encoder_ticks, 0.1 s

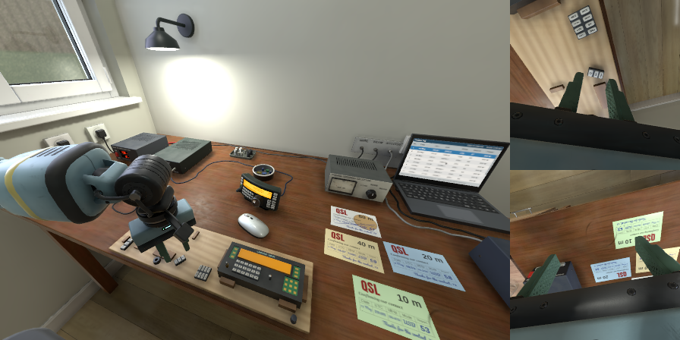R joints 143 68 -81 122 -71 107 -122, 412 -317 193, 0 0 -100, 0 100 0, 110. L joints 140 66 -104 130 -86 85 -59, 412 283 57, 0 0 -100, -84 54 -1, 34. Torso joints 266. Base. Camera 241 28 438, 80 26 -53, 31 -95 0
3673,2817,1124,3436,1244,3266,658,110,3642,2798,865,3527,1068,3021,1374,34,266,0,0,2048

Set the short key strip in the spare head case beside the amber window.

3673,2816,1124,3436,1243,3265,658,110,3628,2800,859,3528,1051,3010,1374,34,266,0,0,2048
